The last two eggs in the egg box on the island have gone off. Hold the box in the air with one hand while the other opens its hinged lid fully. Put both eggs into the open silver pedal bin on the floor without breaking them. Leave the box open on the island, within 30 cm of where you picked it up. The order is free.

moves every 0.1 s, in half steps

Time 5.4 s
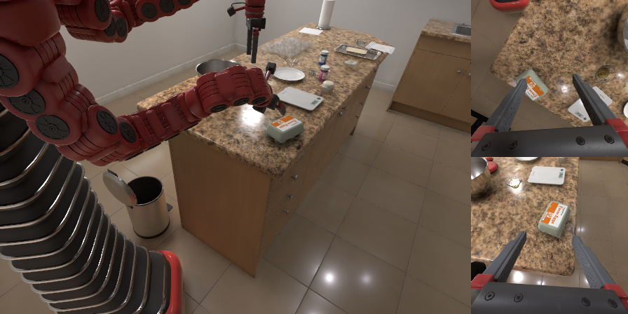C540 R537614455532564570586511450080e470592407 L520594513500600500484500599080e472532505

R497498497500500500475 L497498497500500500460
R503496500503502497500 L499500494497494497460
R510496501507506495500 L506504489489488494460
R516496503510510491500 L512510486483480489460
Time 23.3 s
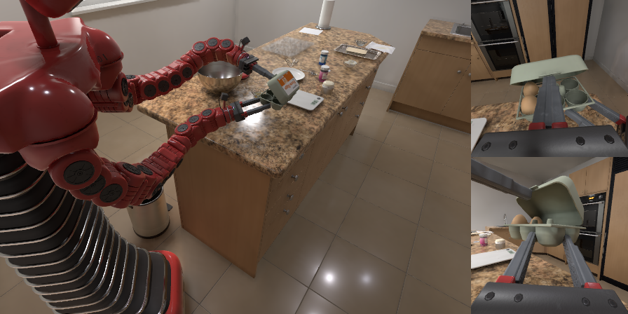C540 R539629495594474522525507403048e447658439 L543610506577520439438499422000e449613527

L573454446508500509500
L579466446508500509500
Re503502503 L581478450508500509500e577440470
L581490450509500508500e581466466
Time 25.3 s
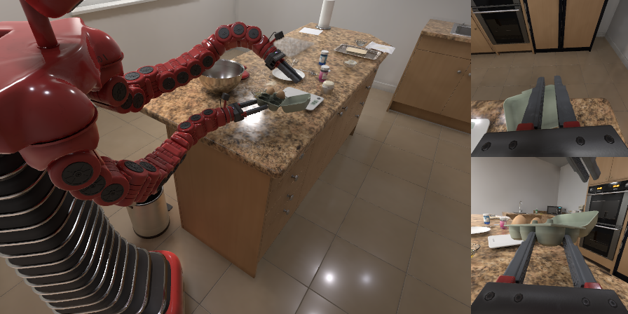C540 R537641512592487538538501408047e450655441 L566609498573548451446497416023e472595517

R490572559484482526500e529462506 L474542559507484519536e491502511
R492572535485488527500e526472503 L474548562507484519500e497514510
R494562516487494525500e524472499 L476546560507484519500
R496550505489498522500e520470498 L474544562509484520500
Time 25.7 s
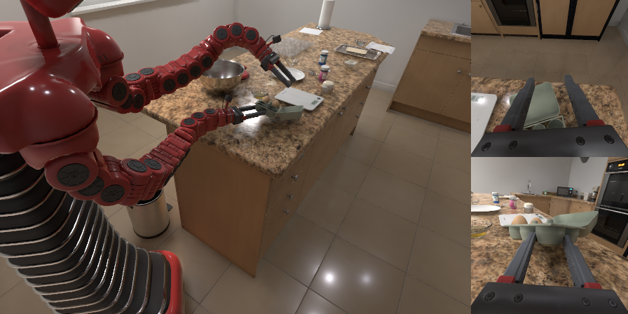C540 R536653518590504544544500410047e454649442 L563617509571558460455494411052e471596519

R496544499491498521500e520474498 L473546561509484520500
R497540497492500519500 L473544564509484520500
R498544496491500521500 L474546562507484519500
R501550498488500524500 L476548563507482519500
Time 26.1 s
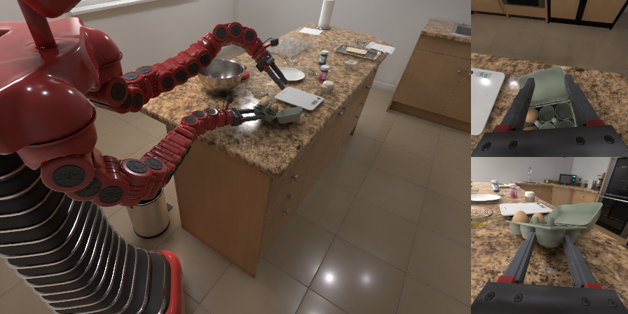C540 R535659518589514544544501410048e455646442 L558625519567567469464494407052e469595521

R507552498486500523500 L477550565507482519500e505498507
R503534500489500519500e520470507 L478542557509484518500e507506504
R497534497489500519500e524456509 L477534549507486516500e510502503
R495526496493500518500e519466508 L478530542507488514500e507494504
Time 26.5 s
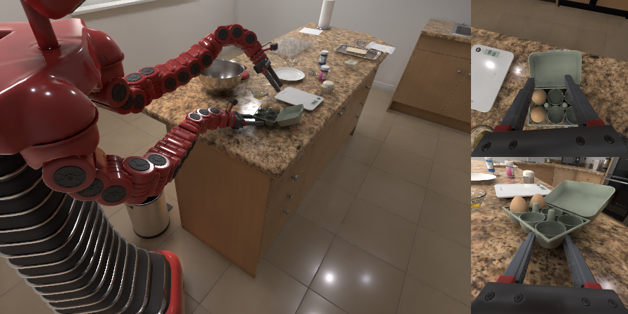C540 R536666518586527542544500410047e459641442 L555632529563575478473495404052e470596522

R498522496492500516500e522458511 L480530540507490514500
R498520496e516472508 L483526533505492512500
R500510497496500507512e512480507 L487520525505492509500e508494499
L490510515e508502499
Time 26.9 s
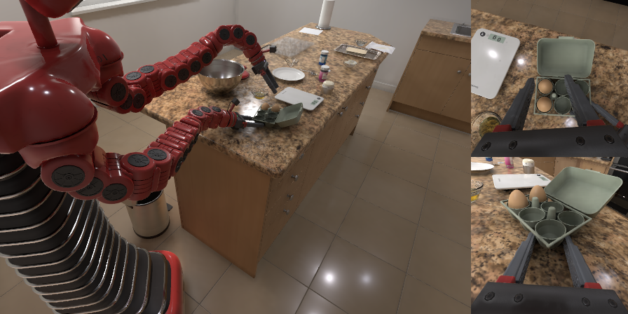C540 R536669518584534542544500410047e462636443 L552637535559579483478496403052e470594522

hold
hold
hold
L498498496
hold
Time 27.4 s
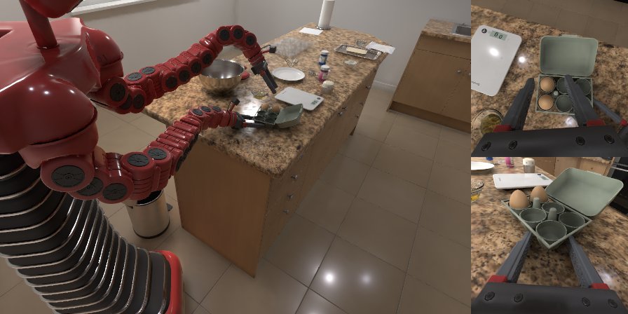C540 R536669518584534542545500411060e462635443 L552637536558580484479496402052e470595522

hold
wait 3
L500498497
L501498498
hold
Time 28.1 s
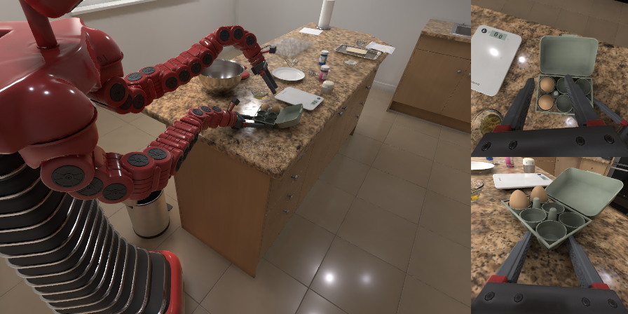C540 R536669518584534542545500411060e462635443 L552638536558580484479496402052e470595522

hold
hold
R474494481 L500504497502498504500
R449486471e467514467 L498510499502496507500e512500492
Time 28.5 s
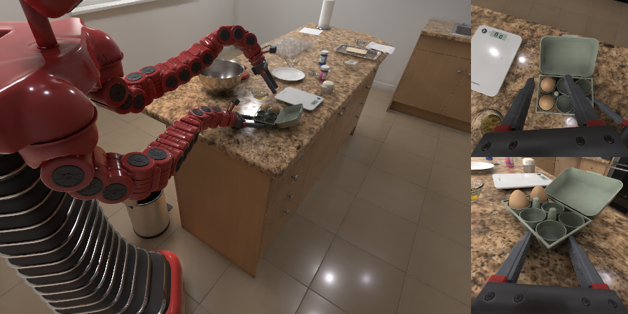C540 R535669518584534542544500410060e462635442 L552638536558580484479496402052e471595522

R436472468e455516463 L500512497502496507500e519504490
R441458471e451514472 L497510497503496505500
R451450480e438524487 L497510500503496505500
R460450480e423534498 L499508502503496505500
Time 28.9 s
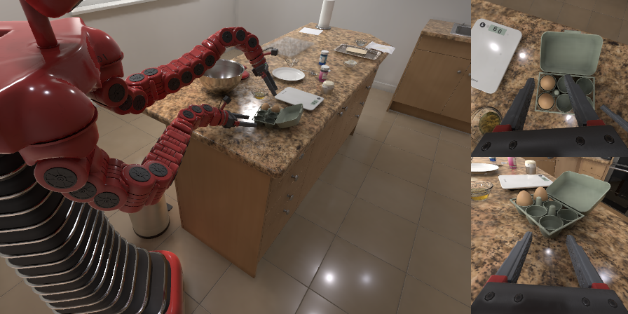C540 R527665514584535542545500411059e453638437 L552640536556582486481496402052e473596521

R478442466501504498500e427528504 L500512500502494507500
R502424447500508497500e441508503 L500516500504494508500
R538416433500514497500e474494509 L500522500504492511500e521490484
R570422425498518499500e510490513 L500522500505492512500e525494482
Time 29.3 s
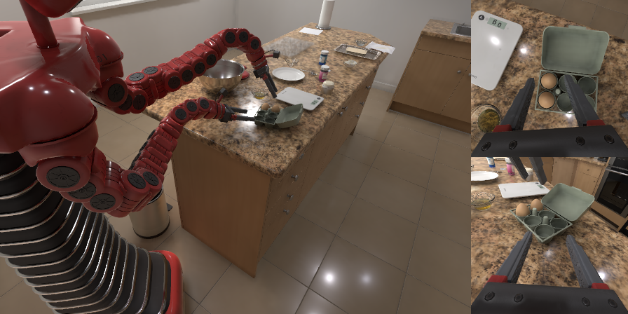C540 R525653507585535540543500409059e443640437 L553643537552585489484497401052e475594519

R592434421498520499500e537494515 L502518501507492511500e525496479
R601446413500522497500e552496507 L502516501505494509500e524496481
R602460405501524498500e558500496 L499514502504494508500
R599476397501524498500e561502486 L498512499505494507500
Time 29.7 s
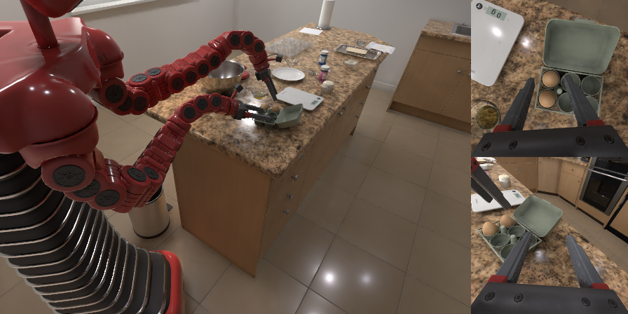C540 R541644494589535530532500405059e450639438 L553647537547588493489499401052e479595516

R596486390501524498500 L498508496503496505500e517498486
R593494388498524499500 Le510500491
R574496408500520500500 L498500496
R543496442
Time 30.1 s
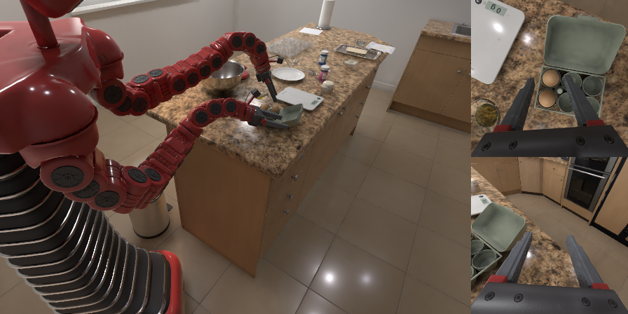C540 R557643477592535518519500402059e459639434 L553648537545589496490500400052e480595515

R516496474
L497496497
hold
hold
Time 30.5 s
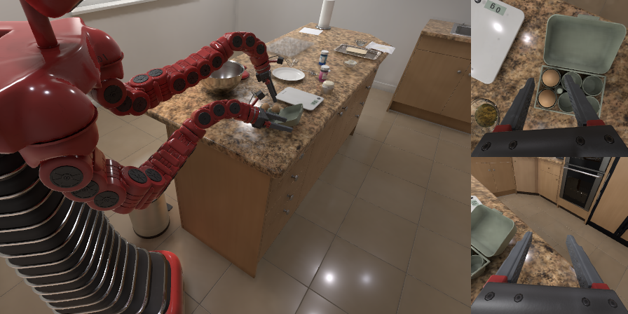C540 R559643474592535516517500401059e461640433 L553648537545589495490500400052e480595515

R526498459501508498500 L504510495501492498500
R552498421501514498500 L511526493500484497500
R572498388500520500500 L513540490500480497500
R575496378500522500500 L513544490500482497500
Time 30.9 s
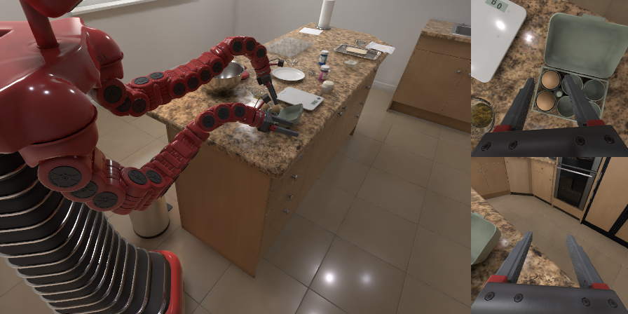C540 R566643464593534510511500401059e465640430 L555652537546589498497500400052e481601513

R573496371500524500500 L509540495
R568496369500524500500 L503538497501494498500
R562496367500524500500 L500530500
R554498373500522500500 L498528499
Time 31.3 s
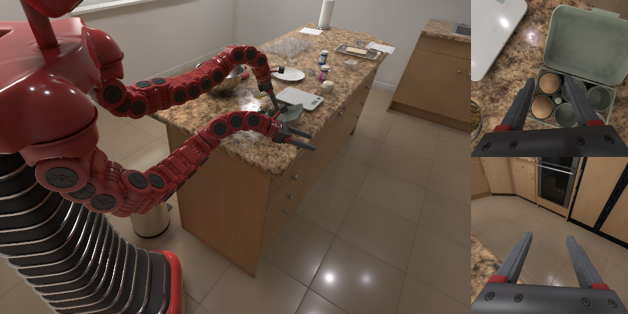C540 R578643443594535497497500400059e473641424 L556659536547588501502500400052e482609511

R536498407 L498520499
R519498449498508499500
hold
L498496499500500500497
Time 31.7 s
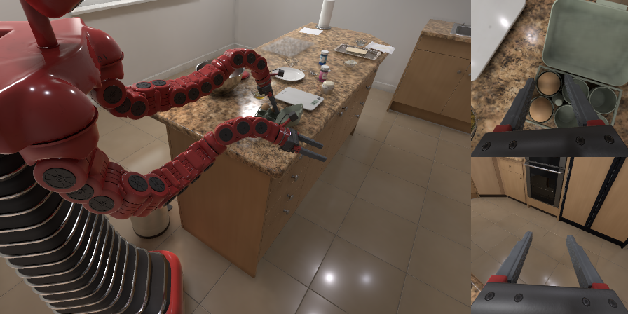C540 R583643432594534491491500400059e477641420 L556662536547588501502500400052e482611511

R497498497
L498498499500500500497
L500498497501500498497
hold
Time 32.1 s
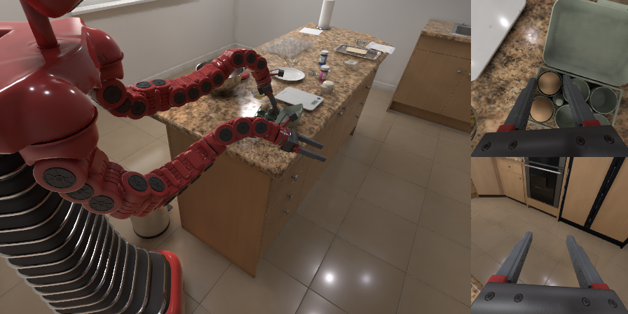C540 R583643432594534491490500400059e477641420 L556662537547588501502500400046e482611511

L498496496500500500497
hold
L497496497500500500497
hold
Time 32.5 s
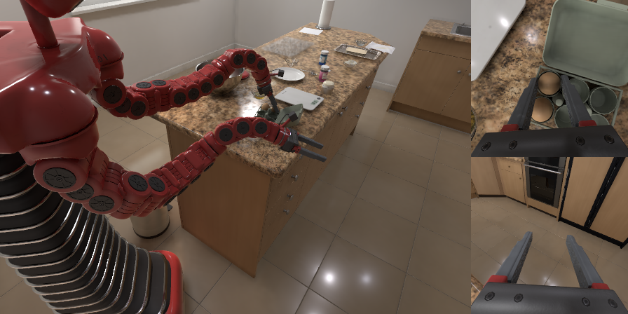C540 R583643432594534491490500400059e477641420 L556662536547588501502500400040e482611511

L498498499500500500497
hold
L498496499500500500497
hold
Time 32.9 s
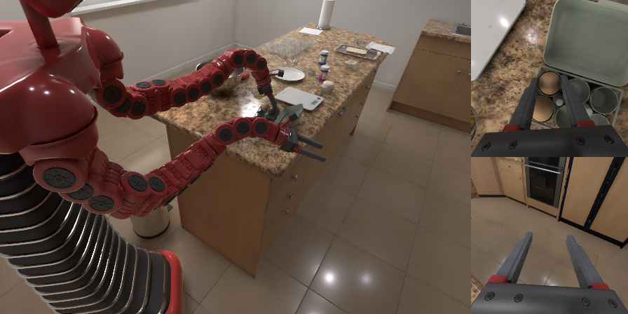C540 R583643432594534491490500400059e477641420 L556662536547588501502500400038e482611511

hold
hold
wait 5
R516496453500508500500 L497480497
R533496410500516500500 L494464498
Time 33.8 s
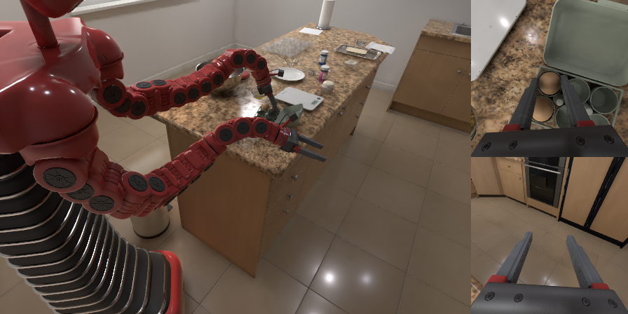C540 R583643431593534490490500401059e477641419 L556661537547588501502500400038e482611511

R544496372500522500500 L489444501498498499500
R541498363502522501500 L481434505
R537496359503522500500 L467426517497496497500
R531496357501522498500 L455418533498494496500
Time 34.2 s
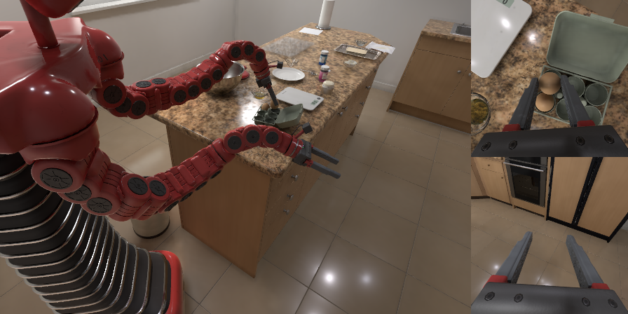C540 R590643409591535479477500403059e485642411 L554652538548588501503499400038e480606513

R527496356500524500500 L441412549497492495500
R524496356500524500500 L429410563497492495500
R520496363500522500500 L419416576497490495500
R516496375500520500500 L414420582498488493500
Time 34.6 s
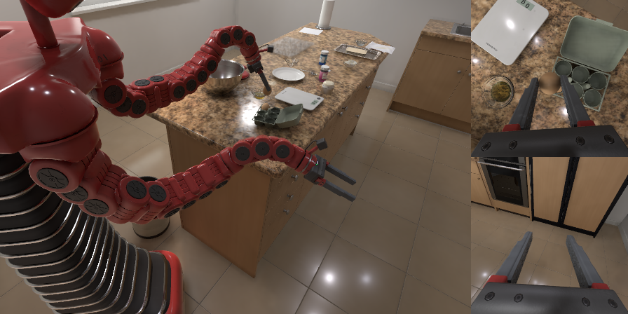C540 R595643389588535468466500406059e491642402 L545640546550587502507498400038e473600519

R513496394500516500500e534510453 L410424589499486492500
R509496414500514500500 L407430589502486491500
R505496447 L404438590502486491500
R502496473 L400442589504486493500e426468548
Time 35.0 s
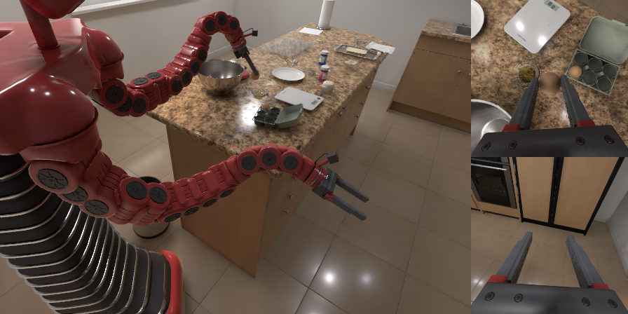C540 R597643371585535460457500410059e495643395 L528627563554584507516497401038e461594528

L399446587504486493500e424474544
R497498495 L393448588506484492500e422474544
L389454587506484492500
R498498496 L387458583506484492500
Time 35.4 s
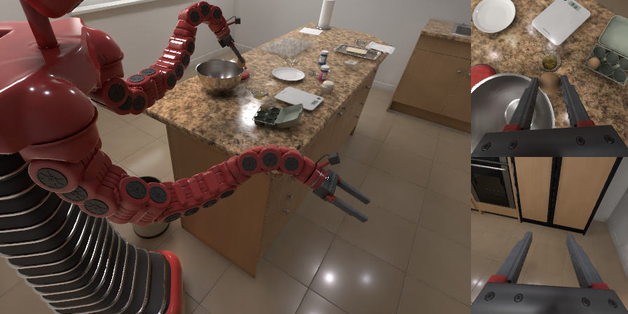C540 R597643370584535459457500410059e496643394 L511619578557581514524499403038e448590536

L384466580507484495500
L381472578505482497500
L378480575505482497500
L373486571504482498500
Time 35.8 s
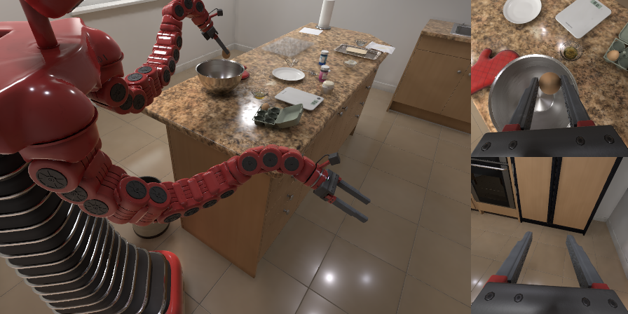C540 R597643370584535459457500410059e496643394 L492614591557579522534502406038e435588540

L371492567504482498500
L369498563501480498500
L368508559500480500500e421506520
L364516554499480502500e423506517
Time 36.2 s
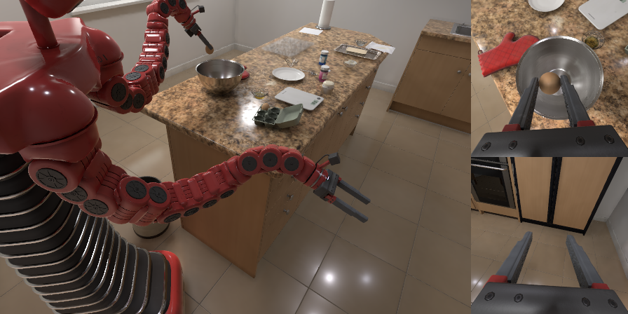C540 R597643370584535459457500410059e496643394 L471614603555578529544502410038e422587543

L364524548497482500500
L365530544497482500500
L366538536494480501500
L367544532493480502500
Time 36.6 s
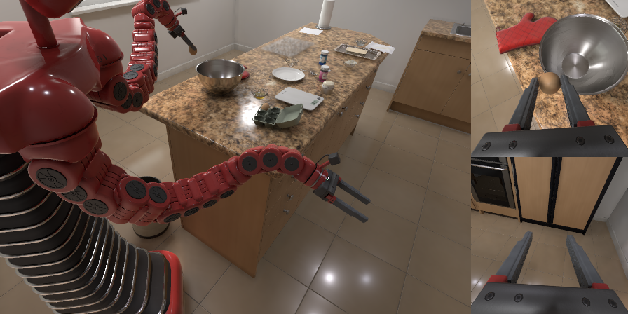C540 R597643370584535459457500410059e496643394 L448619611552579533553500415038e409589545

L367550525492482501500e430520506
L368556521492482501500e427524507
L372564513490482499500e425530505
L374572507490484499500
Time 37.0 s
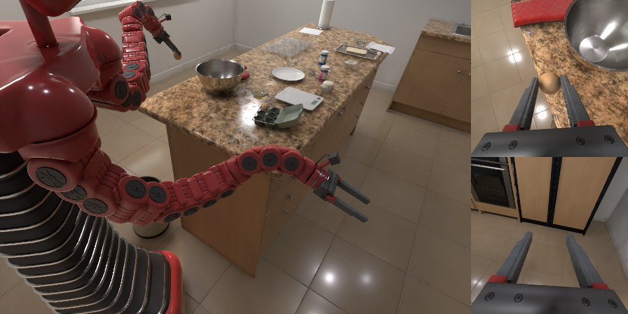C540 R597643370584535459457500410059e496643394 L427629615548581534562496422038e397592546

L379578501488484498500
L382580495488484498500
L387584492488484498500
Re502500501 L391590487488484498500e437544494
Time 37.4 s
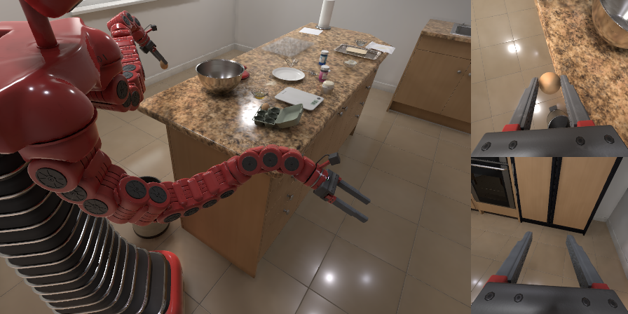C540 R597643370584535459457500410059e496643394 L409641615546582533568491427038e385598546

L398596482487486497500
L400600476488486495500
L408606470488486495500
L413608467488486495500e445560485
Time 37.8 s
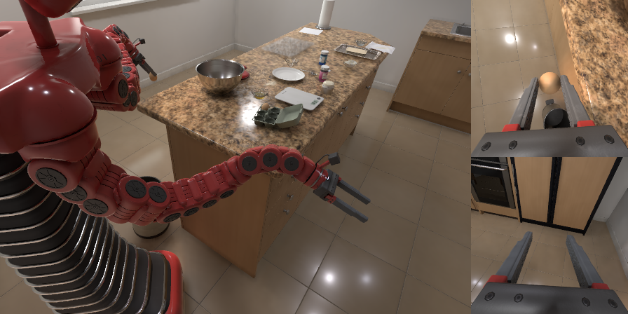C540 R597643370584535459457500410059e496643394 L393658613546584530573484434038e375605545

L420610465488486495500e447564485
L425614461489486494500e450568485
L432616456491486495500e458570478
L436618455491486495500e460572477
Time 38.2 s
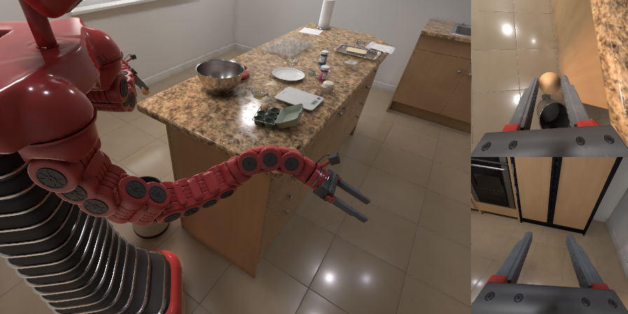C540 R597643370584535459457500410059e496643394 L380677607546584528577478441038e366616542

L439620452493486496500e464574475
L444620451493486496500e465576476
L449620449494486498500e472578469
L450624448494484501500e477580468
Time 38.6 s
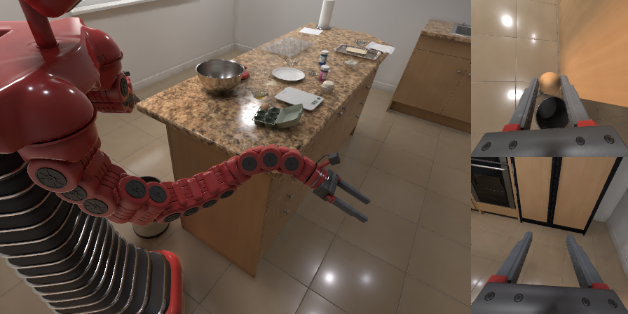C540 R597643370584535459457500410059e496643394 L369700599546584528582473449038e360629537

L454624446494484501500e480580465
L457624446496484502500e483578465
L458626444497482503500e486584460
L460622445499482504500e491580458
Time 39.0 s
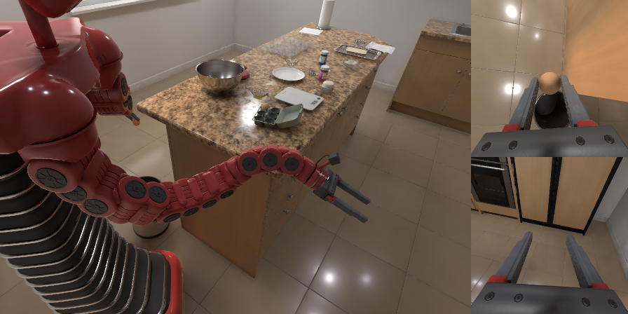C540 R597643370584535459457500410059e496643394 L363719591543585529585471457038e357642531

L462616445499480504500e494582454
L467608449501480506500
L470596454501482506500
L474586460501484506500
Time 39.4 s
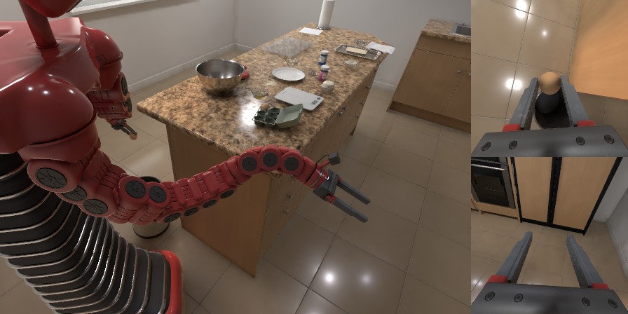C540 R597643370584535459457500410059e496643394 L356740581537587533591473467038e356655524

L478568466501486506500
L483554473501490506500
L489534478
L493518489500496503500
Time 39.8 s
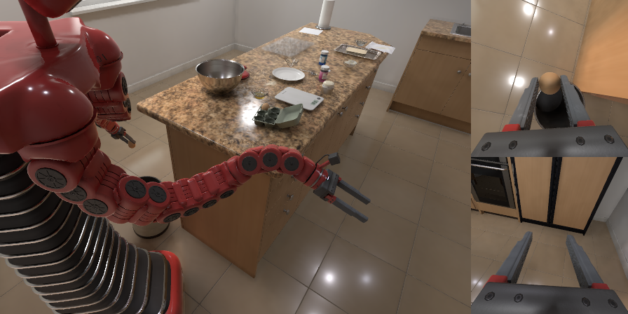C540 R597643370584535459457500410059e496643394 L354751576533588536593476473038e355661520

hold
hold
hold
hold
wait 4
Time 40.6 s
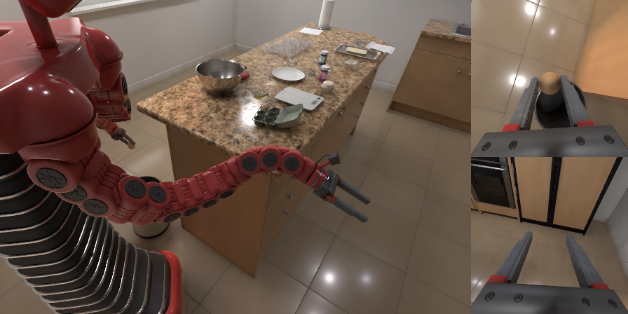C540 R597643370584535459457500410059e496643394 L353752576532588536594477474038e356662520

L506506487496496502500e518506497
L509516474492490504500e534502497
L515526460488486505500
L514530452485480508500
